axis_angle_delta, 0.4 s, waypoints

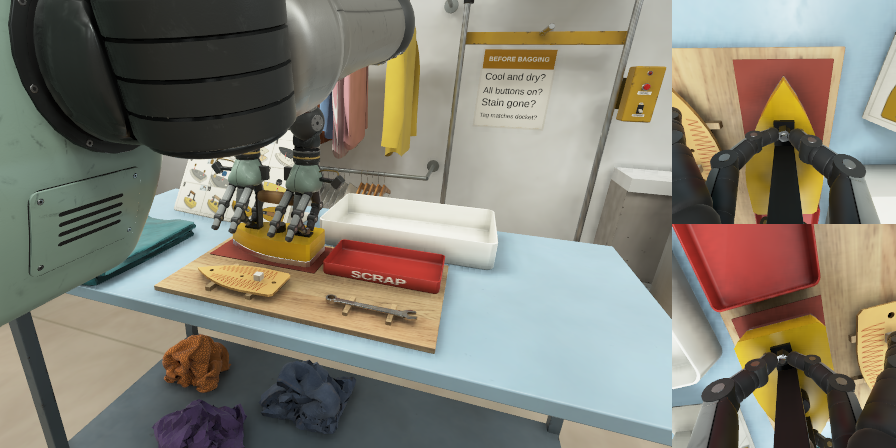R 618 -90 94, -1 -1 -100, -98 20 1, 9, tips 0 -16 145, 23 101 130, 0 11 147, -23 101 130. L 622 55 93, 0 -1 -100, 99 -10 1, 9, tips 0 14 144, 23 -101 131, 0 -13 146, -23 -101 131. Base. Camera -168 -405 417, 89 28 -35, 31 -95 3

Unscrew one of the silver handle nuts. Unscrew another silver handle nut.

right position: 0.1 0.0 0.0; rotation: 0.01 -0.01 1.00 37.3; gripper: 0.0; thumb: 0.0 1.0 -0.4; index: 0.0 -1.0 0.8; middle: 0.0 -1.4 -0.6; ring: 0.0 -1.0 0.8
left position: 0.1 0.0 0.1; rotation: -0.01 0.00 1.00 37.3; gripper: 0.0; thumb: 0.0 -0.8 -0.3; index: 0.0 1.1 0.8; middle: 0.0 1.4 -0.7; ring: 0.0 1.1 0.8
base: 0.0 0.0 0.0
